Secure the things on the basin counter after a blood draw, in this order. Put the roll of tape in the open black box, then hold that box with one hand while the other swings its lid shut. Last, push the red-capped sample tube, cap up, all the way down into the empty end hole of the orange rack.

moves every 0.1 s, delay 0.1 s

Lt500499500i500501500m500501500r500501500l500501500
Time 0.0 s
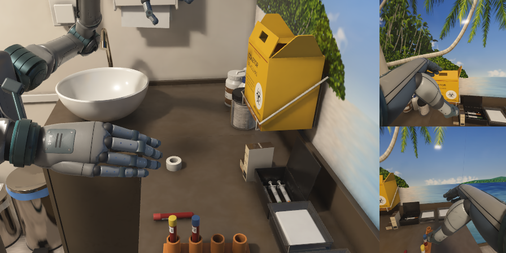C529 R474574367550566556586464465093t515490622i521603619m504605623r487605619l472601598e359558297 L490538473562569461423541450093t515510622i521397619m504395623r487394619l472398598e412575536

L503505499502502500500t500488500i500511503m500512500r500512500l500508504
L509513497505505500500t500488502i500505502m500503501r500506500l500504502
L515522494508509500500t500496500m500504500r500504500
L518529492511512500500t500497499i500501500m500504499r500504500l500503502
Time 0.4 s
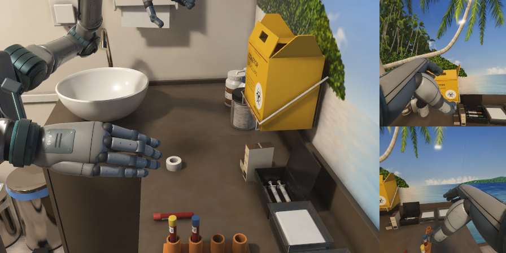C529 R474574367550566556586464465093t515490622i521603619m504605623r487605619l472601598e359558297 L492541472560571462421543456083t515500623i521403621m504401624r487402620l472404601e412576536

L519532493512513500500t500500499i500504501m500503499r500504500
L517532493512514500500t500498500i500503501m500504500l500501500
L515533494512514499500t500499500i500501500r500501500l500501501
L513533494512514499500t500496500
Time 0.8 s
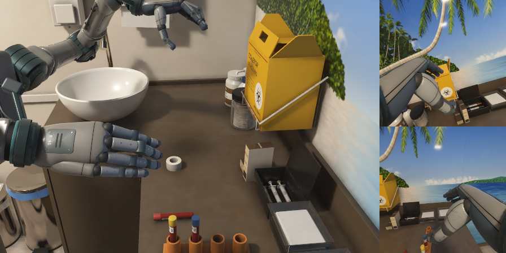C529 R474574367550566556586464465093t515490622i521603619m504605623r487605619l472601598e359558297 L500555468552577464415549482079t515499622i521406622m504405623r488406620l472406602e410581537

L510533495512513500500t501481499i500508501m500505500
L508533496513513500500t500499500i500501500m500501500
L507533496513514499500t500505500i500501500
L505532496512514499500i500497500m500498500
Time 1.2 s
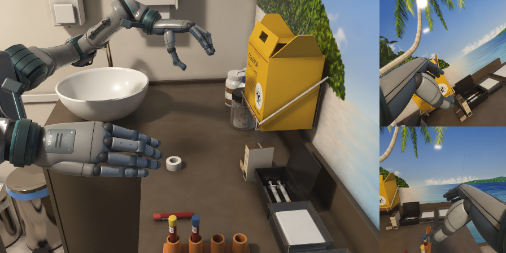C529 R474574367550566556586464465093t515490622i521603619m504605623r487605619l472601598e359558297 L504570466546584470414550509067t515490622i521409622m504408623r488406620l472407603e407585537

L503533498512513499500
L501533498513513499500
L498533498513513499500
L496533499513513499500
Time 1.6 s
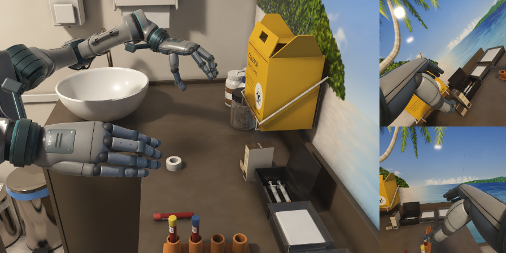C529 R474574367550566556586464465093t515490622i521603619m504605623r487605619l472601598e359558297 L505585465542588478419548535076t515498622i521407622m504407623r488406620l472407603e405588537

L495533500513514499500
L493533500513514499500
L491535501513513500500
L489534501513513499500
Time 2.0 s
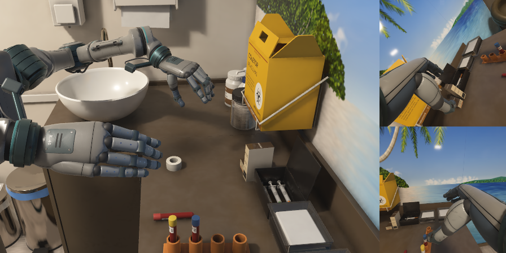C529 R474574367550566556586464465093t515490622i521603619m504605623r487605619l472601598e359558297 L502600466540591487430539559076t515498622i521407622m504407623r488406620l472407603e402590537

L487534502513514499500
L485534503513514499500
L483535503513513499500
L481535504513513499500
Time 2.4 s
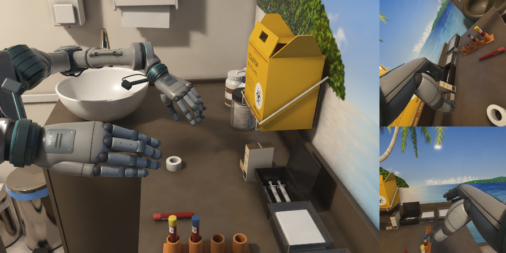C529 R474574367550566556586464465093t515490622i521603619m504605623r487605619l472601598e359558297 L497615467540592497444527578076t515498622i521407622m504407623r488406620l472407603e398593537

L479536505513513499500e483512498
L477536505513513499500
L476533505512513499500
L477530506510512499500
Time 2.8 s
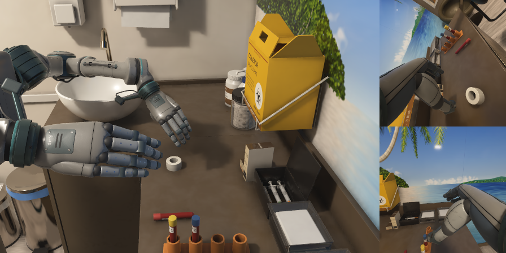C529 R474574367550566556586464465093t515490622i521603619m504605623r487605619l472601598e359559297 L486632470543590508463509593076t515498622i521407622m504407623r488406620l472407603e388598536

L481525505508509499500
L486518504507506499500
L492510502504504500500
L497504500
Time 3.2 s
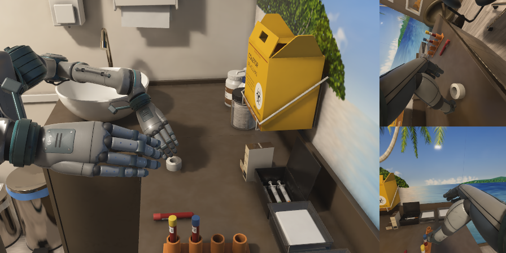C529 R474574367550566556586464465093t515490622i521603619m504605623r487605619l472601598e359559297 L480640471545588512473500596076t515498622i521407622m504407623r488406620l472407603e382599535

hold
L500500500
Lt500498500i500501500m500501500l500501500
L503506502t500494500i500505501m500505500r500504500l500504502
L508517503i500504501l500503501
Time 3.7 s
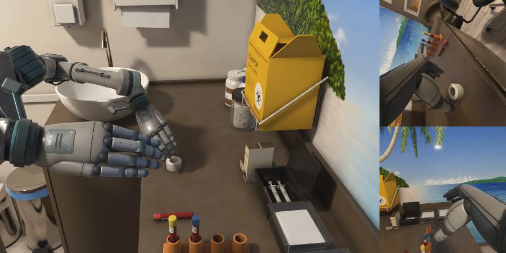C529 R474574367550566556586464465093t515490622i521603619m504605623r487605619l472601598e359559297 L479640471545589512474500596075t515498622i521407622m504407623r488406620l472407603e382599535

L512524504i500509501m500505500l500501500e510502500
L514527504i500506500m500505500r500504500l500503501e512503500
L513524504t500499500m500505500l500504501
L510519503t500503500i500503500m500505500r500504500
